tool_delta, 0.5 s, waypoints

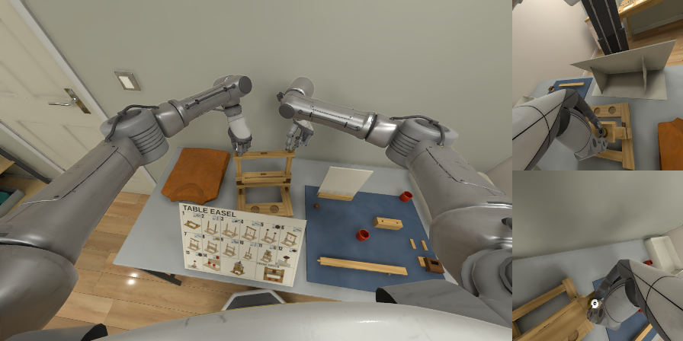R 145 551 556, -35 88 -32, 80 46 38, 10, tips 15 32 135, 17 69 135, 7 47 81, -11 43 71. L -77 550 538, -12 99 11, -56 -16 81, 10, tips 16 -32 134, 16 -69 136, 7 -47 80, -11 -43 71. Base. Camera 825, 0 79 62, 100 0 0

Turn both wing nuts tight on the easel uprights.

R500500500500499501497t501503500i500500500m500500499r500500500 L501501500500500501499t500500499i500502500m500500500r500500500 B500500500
